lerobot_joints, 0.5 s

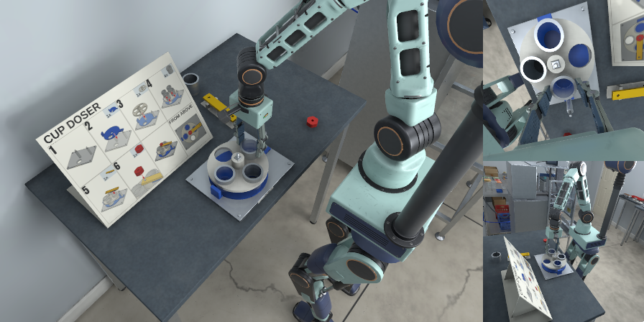R joints 18 19 45 126 -20 42 -48, 374 138 102, 0 -1 -100, 100 -1 0, 58. Torso joints 411. Base. Camera -51 682 959, 38 -45 -81, -77 -64 0
{"j1.pos": 18.0, "j2.pos": 18.5, "j3.pos": 45.2, "j4.pos": 126.2, "j5.pos": -20.4, "j6.pos": 42.3, "j7.pos": -48.2, "grip.pos": 42, "t1.pos": 411.3, "forward.pos": 0.0, "left.pos": 0.0, "turn_left.pos": 0.0}

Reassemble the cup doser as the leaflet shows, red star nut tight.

{"j1.pos": 15.8, "j2.pos": 21.1, "j3.pos": 43.1, "j4.pos": 126.9, "j5.pos": -23.5, "j6.pos": 39.8, "j7.pos": -45.6, "grip.pos": 50, "t1.pos": 411.4, "forward.pos": -0.1, "left.pos": 0.0, "turn_left.pos": 0.0}
